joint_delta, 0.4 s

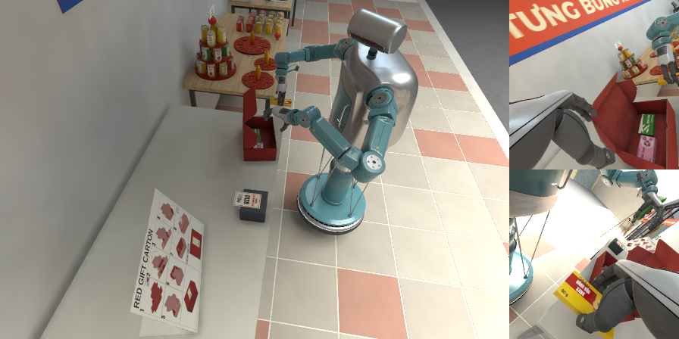R joints 45 52 -40 117 86 -75 -34, 409 -181 923, 0 0 -100, 14 99 0, 49, tips 15 14 124, 21 78 126, 4 78 125. L joints 61 66 -44 122 81 -50 13, 488 191 1072, 19 -32 -93, -73 59 -35, 67, tips 15 -6 124, 21 -88 126, 4 -87 125. Torso joints 300. Base. Camera 652 1204 1912, -6 -66 -75, -100 4 4

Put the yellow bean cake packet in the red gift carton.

R501500500500500499500485t500511499i501494499m500496499 L476439555324781485097501t500500500i500500500m500499500 B500500500
